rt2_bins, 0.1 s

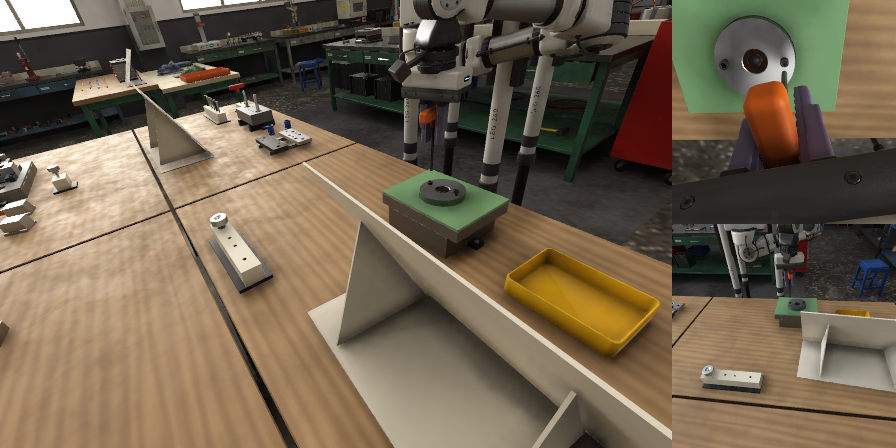R 522 219 196, 0 1 -100, 9 -100 -1, 17. Base. Camera 1045 574 429, -49 -66 -56, -75 65 -11

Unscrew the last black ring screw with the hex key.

0 128 128 123 128 128 128 254 128 128 128
